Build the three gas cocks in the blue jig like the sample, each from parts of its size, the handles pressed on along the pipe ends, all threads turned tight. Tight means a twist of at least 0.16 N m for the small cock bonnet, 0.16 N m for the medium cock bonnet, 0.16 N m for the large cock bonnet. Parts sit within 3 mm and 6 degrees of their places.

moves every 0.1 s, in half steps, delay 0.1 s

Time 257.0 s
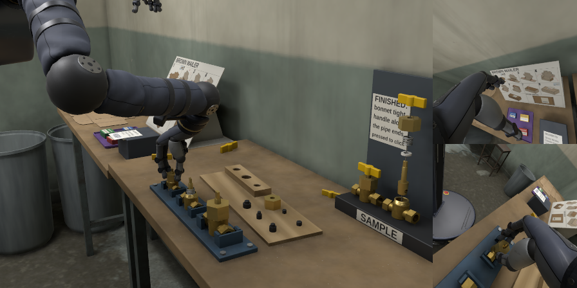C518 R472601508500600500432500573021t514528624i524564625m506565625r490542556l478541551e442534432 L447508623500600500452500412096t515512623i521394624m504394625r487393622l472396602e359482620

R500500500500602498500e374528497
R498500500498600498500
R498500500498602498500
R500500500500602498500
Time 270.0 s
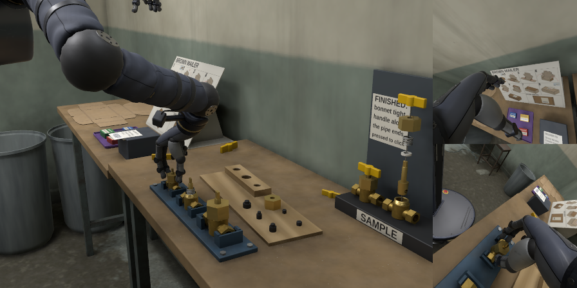C518 R472602508501600500432500574033t515522624i524571626m506571625r490540566l478540560e456523433 L447507623500600500452500412096t515512623i521394624m504394625r487393622l472396602e359482620

R500500500498390500500e600470575
R500498498498390500500t500501500
R500498498500390500500
R500500498500392500500
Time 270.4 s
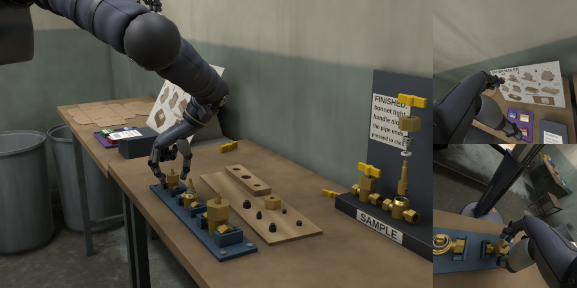C518 R472602508500600500401500488033t515522624i524571626m506571625r490540566l478540560e476518448 L447508623500600500452500412096t515512623i521394624m504394625r487393622l472396602e359482620

R500500500500392500500
R498500502500390500500
R498500502498394500500e522502541
R498500502498428500500
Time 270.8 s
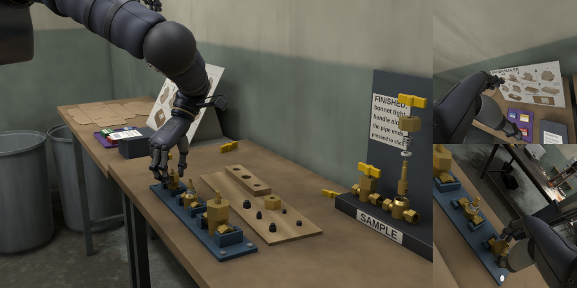C518 R473602508500600501442501419033t515523624i524571626m506571625r490540566l478540560e480523459 L447508623500600500452500412096t515512623i521394624m504394625r487393622l472396602e359482620

R500498500
R496500498500496502500
hold
hold
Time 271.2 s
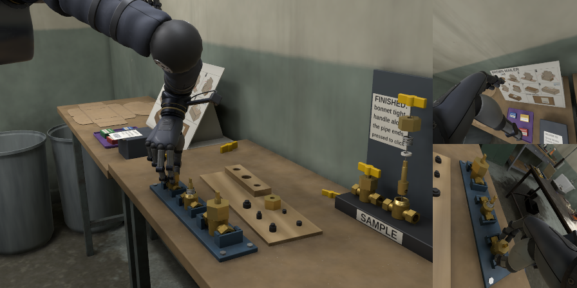C518 R472601508500600500471500404033t515523624i524571626m506571625r490540566l478540560e483522463 L447508623500600500452500412096t515512623i521394624m504394625r487393622l472396602e359482620

hold
Re488518493
Re477532487
Re473534487
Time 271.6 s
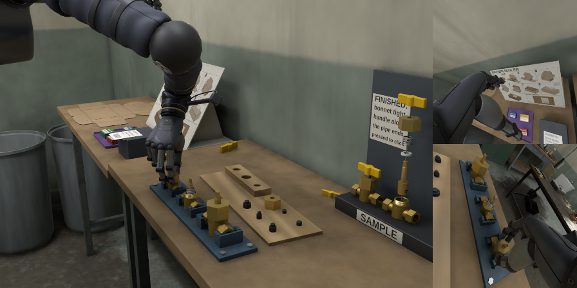C518 R472601508500600500471500404033t515523624i524571626m506571625r490540566l478540560e482524462 L447508623500600500452500412096t515512623i521394624m504394625r487393622l472396602e359482620

Re475530489
hold
hold
R502500500500500498500
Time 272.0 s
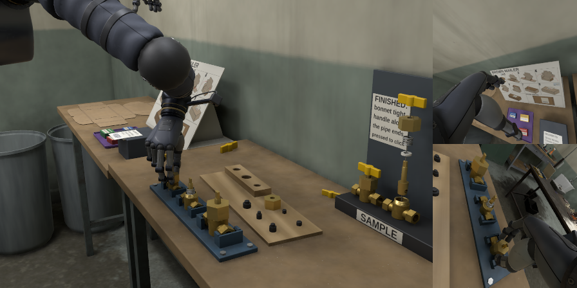C518 R472601508499600500470500404033t515523624i524571626m506571625r490540566l478540560e477530460 L447508623500600500452500412096t515512623i521394624m504394625r487393622l472396602e359482620

hold
hold
R498500500t500505500i500494500m500495500
hold
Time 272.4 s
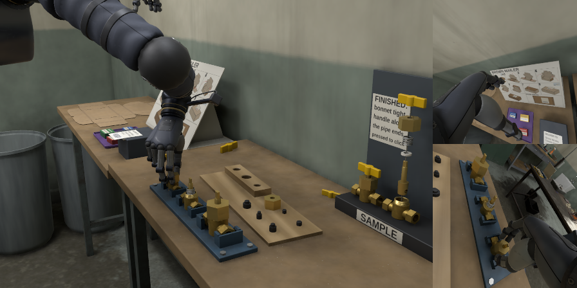C518 R472602508500600500470500404033t515523624i524571626m506571625r490540566l478540560e477529460 L447508623500600500452500412096t515512623i521394624m504394625r487393622l472396602e359482620

Rt500505500i500494500
Rt500499500i500494500m500495500
Rt500499500i500499500m500495500
Rt500506499i500497499m500499500
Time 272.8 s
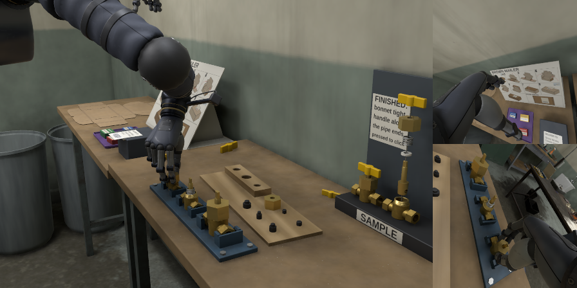C518 R472602508500600500470500404025t515525625i524564626m506565625r490540566l478540560e477529460 L447508623500600500452500412096t515512623i521394624m504394625r487393622l472396602e359482620

Rt501516496i499494498m500497498r500500498l501500498
Rt502522494i499491497m500494497r500500497
R500500500500510500500m500493497l501500497
R500500500500550500500t503520494i498489497m500492497r500500497e518468499
